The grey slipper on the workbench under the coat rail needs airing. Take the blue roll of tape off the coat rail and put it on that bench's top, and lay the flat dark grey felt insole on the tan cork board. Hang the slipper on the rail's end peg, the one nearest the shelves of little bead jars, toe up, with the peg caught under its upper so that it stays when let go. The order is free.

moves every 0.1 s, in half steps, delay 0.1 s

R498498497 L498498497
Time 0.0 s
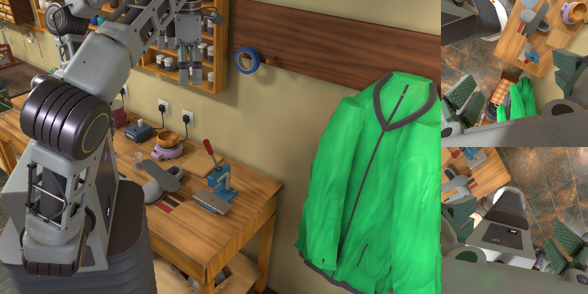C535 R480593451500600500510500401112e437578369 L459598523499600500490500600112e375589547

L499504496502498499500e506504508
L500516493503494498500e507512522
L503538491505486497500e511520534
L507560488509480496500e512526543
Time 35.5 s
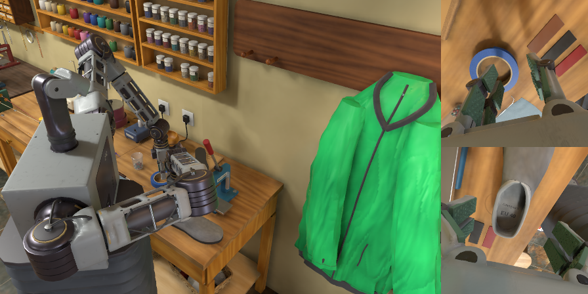C535 R462761514500600500449500414112e484665423 L441765572505600498530496405050e379625581

R512538492e501556487 L537402477493518483500
R512548492e497566488 L539402476493518483500
R510558493e490576490 L536402475492518484500
R505558494e485568496 L536400475490518482500
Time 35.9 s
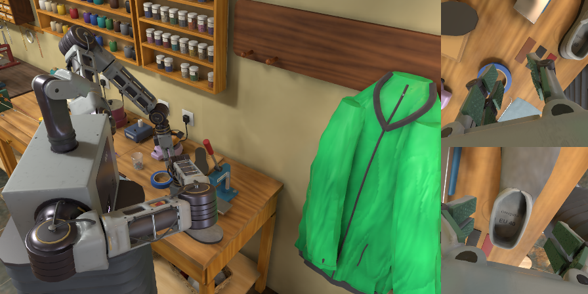C535 R464769513500600500449500414112e484676420 L449745567516598492516489402050e368616572

R499554496e483556500 L536402475490518482500
R498546497e483550500 L537402477493518483500
R498542497e484542501 L539402476493518483500
R499528498 L538400474490518482500
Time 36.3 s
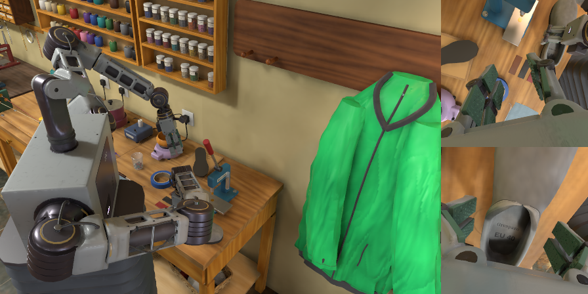C535 R465783513500600500449500414112e480691419 L458722562527595483500482402050e353618565

R499516498 L538400474490520482500
R499506498 L536410478493518486500
R499500498 L530422480494514487500
L521442485495510489500
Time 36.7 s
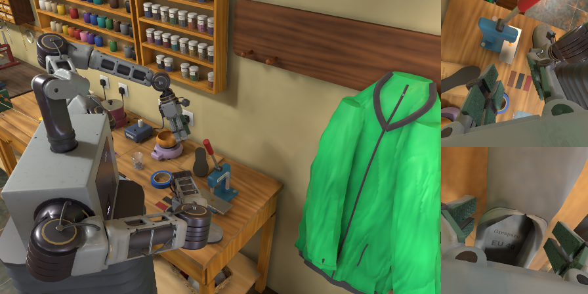C535 R465786513500600500449500414112e480692419 L466702557534590473485477404050e348623565

L513462491497506492500
L507480493498504497500
hold
hold
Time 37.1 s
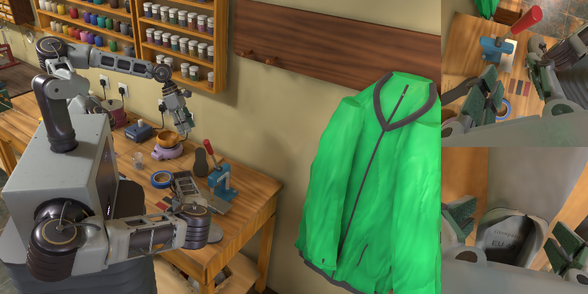C535 R465786513500600500449500414112e480692419 L468696556537588470480476405050e348625566

hold
R498496497500500500460 L498496497500500500540
R498496497500500500460 L496496498500500500540
R499496498500500500460 L496496498500500500540
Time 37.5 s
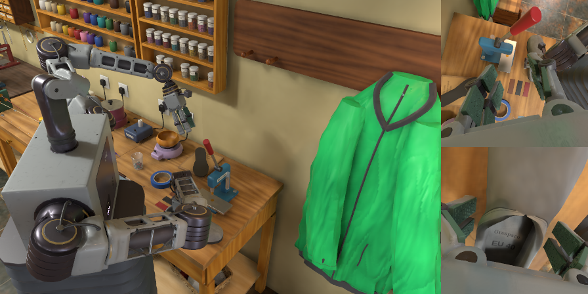C535 R465786513500600500449500414109e480692419 L469696556537588470480476405058e348625566

R499498498500500500460 L498496497500500500540
R498498497500500500460 L498496497500500500527
R497500495500500500490
R498500497500500500490 L499498498
